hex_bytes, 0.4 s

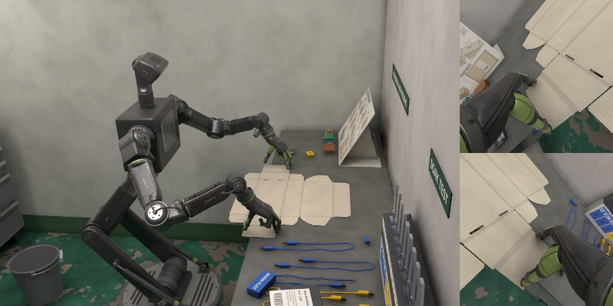R 45 970 1502, -12 99 2, 99 12 2, 96, tips 15 -12 123, 23 103 125, 7 104 126, -10 40 66, -21 39 60. L 154 969 2054, -12 99 5, -91 -13 40, 96, tips 15 12 123, 23 -106 124, 6 -107 125, -9 -40 67, -21 -39 60. Base. Camera 992, -3 40 92, 100 7 0

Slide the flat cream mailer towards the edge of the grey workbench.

8127EC7B780080080000080080080080881E7F57F28117F88008008008008008008037E97C37E683B7F500080080080080A81D812800800800800800800800800800800800800
